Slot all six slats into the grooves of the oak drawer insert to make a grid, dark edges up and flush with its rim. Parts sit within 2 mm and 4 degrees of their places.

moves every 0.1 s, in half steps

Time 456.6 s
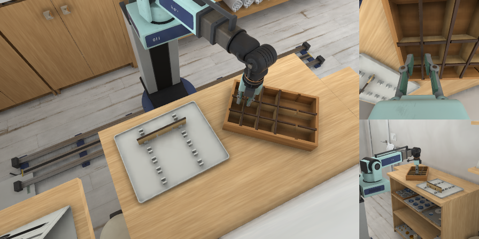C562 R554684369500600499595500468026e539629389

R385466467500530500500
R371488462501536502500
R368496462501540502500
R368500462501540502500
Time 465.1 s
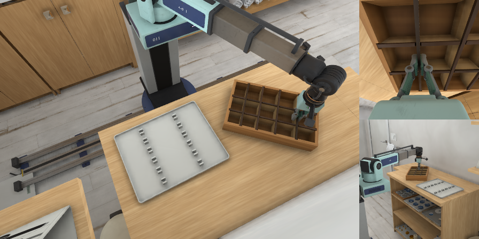C562 R606695355500600500404500529005e588638372

hold
R500500500
hold
hold
R500486500
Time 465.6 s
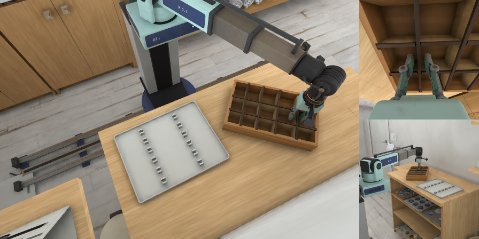C562 R606696355500600500404500529026e588638372

R500464500
R498432501
R497404502
R488390511500500500534
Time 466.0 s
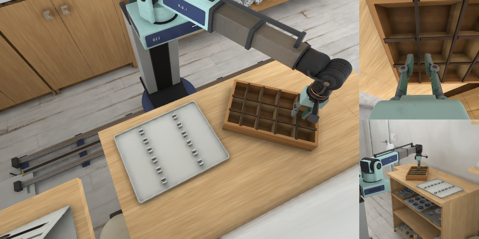C562 R606686355500600500404500529026e588630372

R474386525
R464402535
R462424536
R471452527
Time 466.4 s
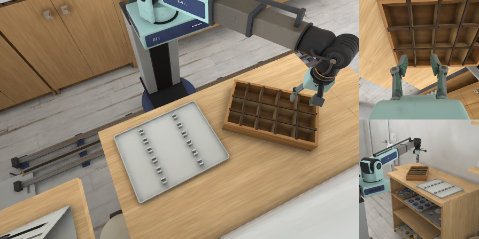C562 R601669360500600500404500529060e583615377

hold
R493492508
hold
hold
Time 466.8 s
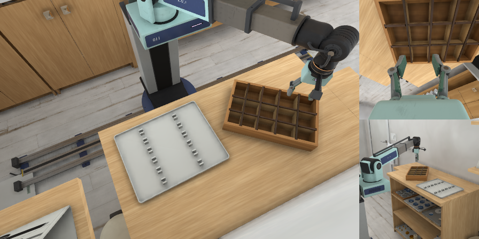C562 R599666362500600500404500529060e581612379

R500500500
hold
hold
hold
